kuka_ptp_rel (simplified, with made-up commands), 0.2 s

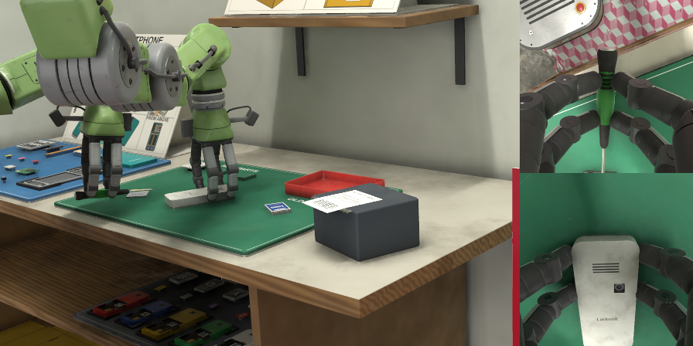R joints -31 28 36 33 139 121 -75, 555 87 846, -1 0 -100, -43 -90 1, 46, tips 18 -31 146, 18 31 146, -18 31 146, -18 -31 146. L joints -4 -48 96 56 117 150 7, 371 180 878, -16 3 -99, 42 91 -5, 6, tips 18 11 146, 18 -11 146, -18 -11 146, -18 10 145. Torso joints 698. Base. Camera -464 -1050 1245, 69 69 -24, 69 -72 -7

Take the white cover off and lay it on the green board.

R: PTP_REL {A1 -0.06, A2 0.06, A3 -0.10, A4 -0.03, A5 0.06, A6 -0.10, A7 0.12}
R: GRIP(31.6)
L: PTP_REL {A1 0.01, A2 0.05, A3 -0.01, A4 -0.04, A5 0.00, A6 0.00, A7 -0.01}
L: GRIP(0.0)
